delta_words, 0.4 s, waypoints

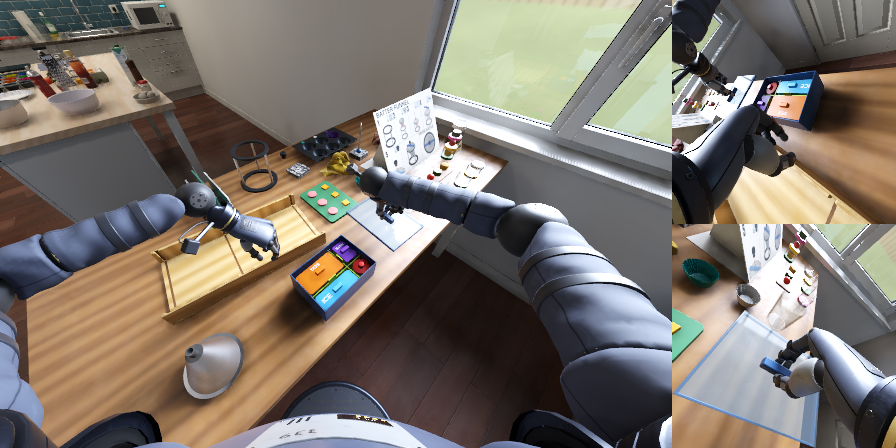R 164 536 514, 0 100 0, 78 0 63, 11, tips 15 33 124, 24 58 126, 7 59 125, -10 41 57, -21 40 52. L -187 512 331, 1 100 0, -100 1 0, 10, tips 15 -29 124, 15 -65 125, 7 -43 74, -10 -40 66, -21 -39 59. Base. Head 0 49. Camera 638, 0 75 66, 100 0 0

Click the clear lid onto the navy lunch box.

R left 46 up 32 near 51 tipnear 1 ccw 26 close 11t502520493i498489496m499492496r499501499l500501499 L left 24 tipaway 0 open 1t500500500i499500500m500500500r500500500l500500500 B500500500
